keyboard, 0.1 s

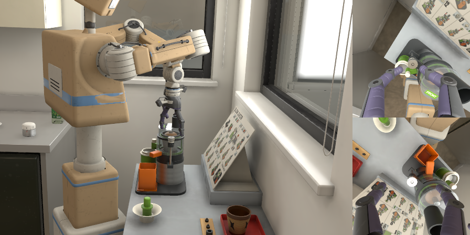R -2 479 1608, 1 100 1, -66 0 75, 112, tips 0 -65 147, 0 64 148. L -8 477 1811, 0 100 0, 65 0 -76, 36, tips 0 26 146, 0 -26 147. Base. Camera 1525, 1 26 97, 100 -4 0

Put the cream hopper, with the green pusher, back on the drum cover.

R> a2 s7 i1 q2 z12 L> a3 w15 x1
